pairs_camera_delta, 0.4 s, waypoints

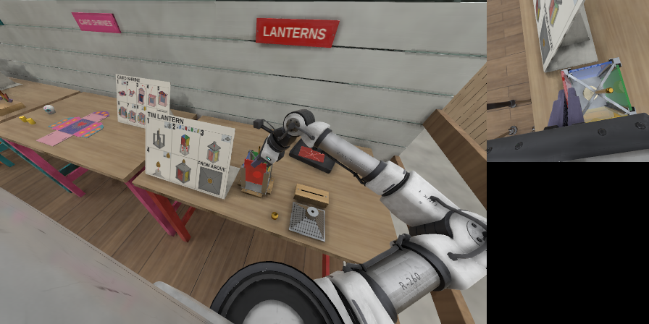R 43 4 599, -47 49 73, 33 -67 66, 3. Base. Camera 1406, 0 -70 -71

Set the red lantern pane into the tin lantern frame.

position x=+0 y=+30 z=+30 grip=-3 | base forward=+0 left=+0 turn_left=+0.0
